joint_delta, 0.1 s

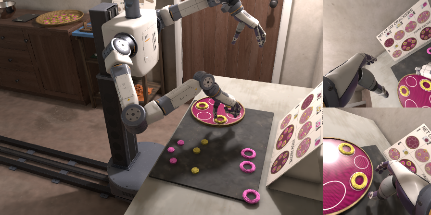R joints 46 45 -46 111 51 -73 21, 554 -171 72, 0 0 -100, 88 48 0, 71, tips 15 4 125, 24 90 126, 6 90 126, -10 40 66, -21 39 59. L joints 113 14 -85 82 76 -90 68, 599 -15 356, 0 0 -100, -100 0 0, 96, tips 15 12 123, 21 -106 124, 4 -106 125, -13 -107 122, -28 -104 102. Torso joints 641. Base. Camera 781 -1352 894, -35 76 -54, 92 38 -6

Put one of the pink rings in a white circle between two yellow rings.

R518515518423548526425499t500500500i500500500m500500500l500500500 B500500500
